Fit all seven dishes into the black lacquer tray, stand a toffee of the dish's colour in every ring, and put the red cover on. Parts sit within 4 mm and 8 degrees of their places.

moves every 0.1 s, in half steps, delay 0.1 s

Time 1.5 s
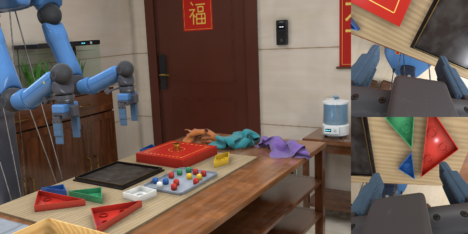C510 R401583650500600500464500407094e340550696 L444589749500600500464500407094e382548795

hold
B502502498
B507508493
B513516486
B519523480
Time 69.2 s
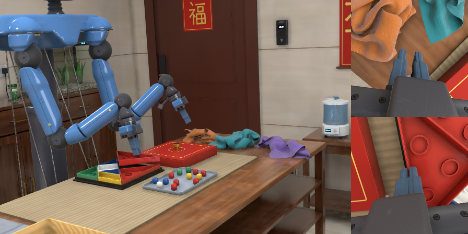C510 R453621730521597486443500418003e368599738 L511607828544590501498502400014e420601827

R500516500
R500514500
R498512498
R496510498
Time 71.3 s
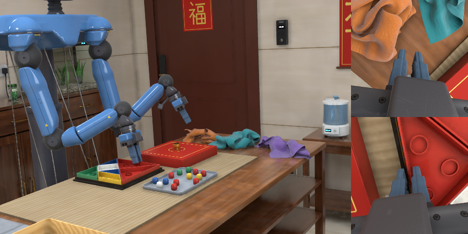C510 R452628730521597485442500418013e365600738 L511607828544590501498502400014e420601827

R520458482498496498521
R541470463496492496500
R561488445494488492500
R573498433494486490500
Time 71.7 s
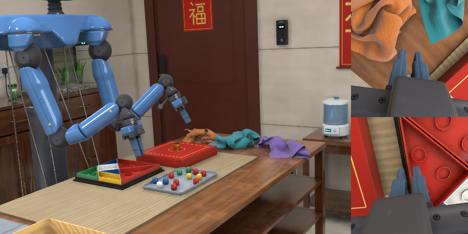C510 R457620725523596485445500416013e371598737 L511607828544590501498502400014e420601827

R579498427494484488500
R581498423494484488500
R581498425494484488500
R581498425494482486500
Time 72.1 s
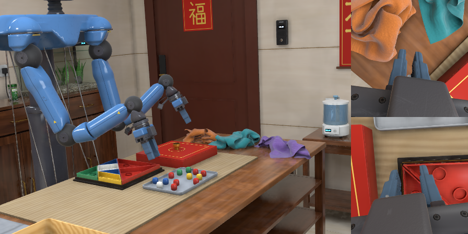C510 R474620710533593484455500411034e381594732 L511607828544590501498502400014e420601827

R581500425494480486500
R581502425494482486500
R579504427494484488500
R573508433496488490500
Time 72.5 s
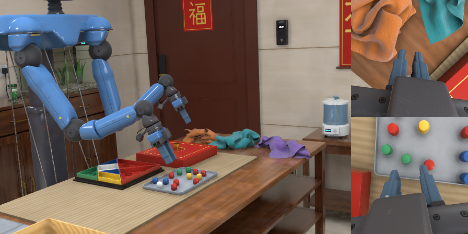C510 R492620693543589486468500405034e392588724 L511607828544590501498502400014e420601827

R565508441498490490500
R547506459498492492500
R528504474498494494500
R512502490
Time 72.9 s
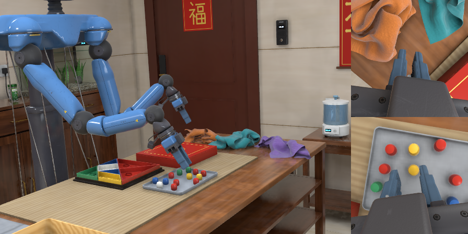C510 R505622680550586488476500403034e402579716 L511607828544590501498502400014e420601827

hold
hold
R500506500
R502516498
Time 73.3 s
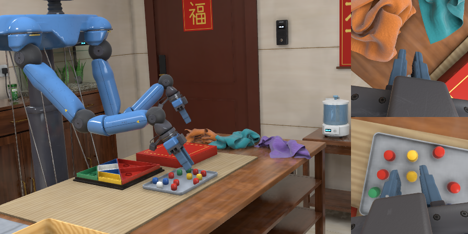C510 R507622679551585488477500403034e403578715 L511607828544590501498502400014e420601827

R502524498
R502528498
R500524500
R500516500
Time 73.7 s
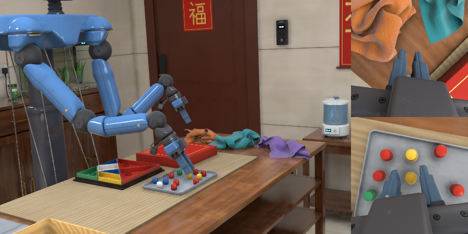C510 R507627679551585488477500403034e403577715 L511607828544590501498502400014e420601827

R500508500
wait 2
R498500500500500500466
hold
R500500500
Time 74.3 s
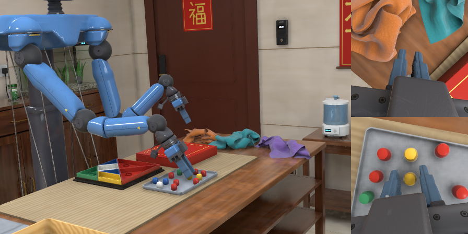C510 R508629679551585488477500403034e403577715 L511607828544590501498502400014e420601827

hold
hold
hold
R500492500
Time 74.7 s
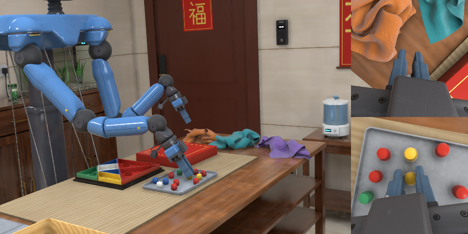C510 R507630679551585488477500403022e403577715 L511607828544590501498502400014e420601827

R500480500
R494464500
R484446500
R464450501500494500500
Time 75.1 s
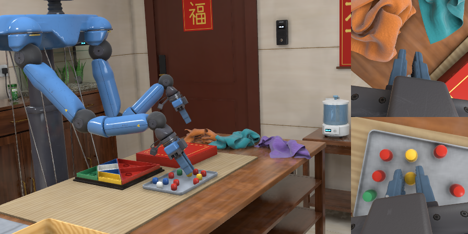C510 R507625679551585488477500403022e403578715 L511607828544590501498502400014e420601827

R436472501500482500500
R412490503500472500500
R398498502500470500500
R392500502502470500500
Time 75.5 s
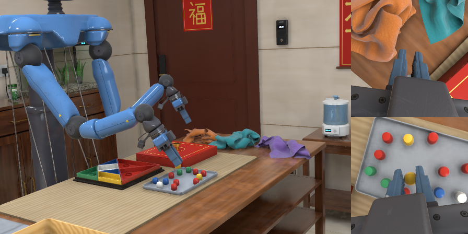C510 R494618679552585494489500401022e393585716 L511607828544590501498502400014e420601827

R390502502502470502500
R390502502500470502500
R390502502500466500500
R390504502500466500500
